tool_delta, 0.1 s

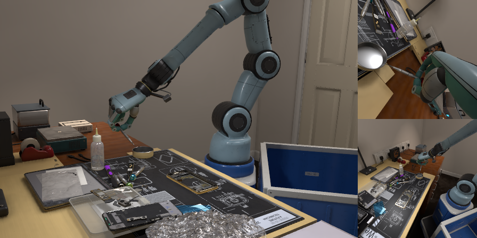R -214 298 1175, -32 92 21, -70 -8 -71, 0, tips 21 45 127, 23 64 129, 8 53 75, -12 51 67, -26 49 61. Camera 361, 0 21 98, 100 -2 0

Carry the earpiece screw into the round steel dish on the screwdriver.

R496501496t503514493i503485490m500500500r500500500l501499500
